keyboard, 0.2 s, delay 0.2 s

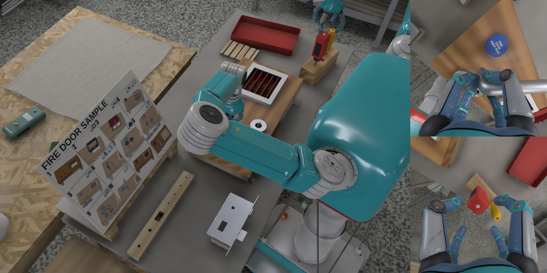R 449 959 1231, 0 100 -1, 65 1 76, 73, tips 0 -44 123, 43 0 123, 0 43 123, -44 0 123. L 73 1019 823, 1 100 4, -94 -1 35, 11, tips 0 18 122, 7 0 121, 0 -7 122, -19 0 122. Base. Camera 1229, -1 80 60, 100 1 0

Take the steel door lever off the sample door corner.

L> a25 f1 s9 i1 e8 x11
